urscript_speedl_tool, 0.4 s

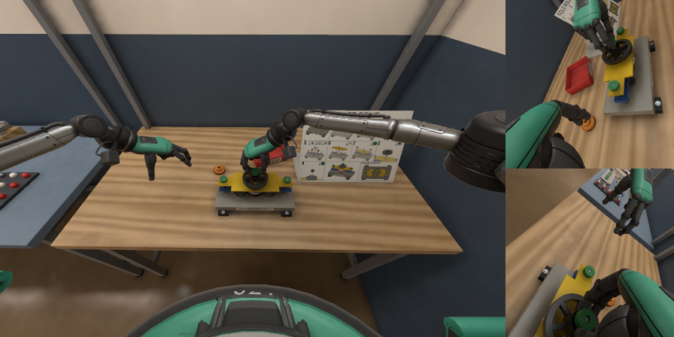R 10 434 375, 2 100 0, -100 2 9, 19, tips 16 29 124, 24 64 125, 6 63 125, -10 42 56, -22 42 51. L -265 410 359, 0 100 0, -83 0 -56, 96, tips 15 12 123, 24 -105 124, 6 -106 125, -10 -40 66, -22 -39 60. Base. Head 0 47. Camera 605, 0 75 66, 100 0 0

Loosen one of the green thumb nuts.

speedl(in_tool([0.001, 0.001, -0.001, -0.01, -0.01, -2.02]), a=5) # right
rq_move(242) # right
set_thumb([0.000, 0.000, 0.000]) # right
set_index([0.000, 0.000, 0.000]) # right
set_middle([0.000, 0.000, 0.000]) # right
set_ring([0.000, 0.000, 0.000]) # right
set_little([0.000, 0.000, 0.000]) # right
speedl(in_tool([0.000, 0.000, 0.000, 0.00, 0.00, 0.00]), a=5) # left
rq_move(0) # left
set_thumb([0.000, 0.000, 0.000]) # left
set_index([0.000, 0.000, 0.000]) # left
set_middle([0.000, 0.000, 0.000]) # left
set_ring([0.000, 0.000, 0.000]) # left
set_little([0.000, 0.000, 0.000]) # left
set_base([0.000, 0.000, 0.000])
set_head([0.00, 0.00])
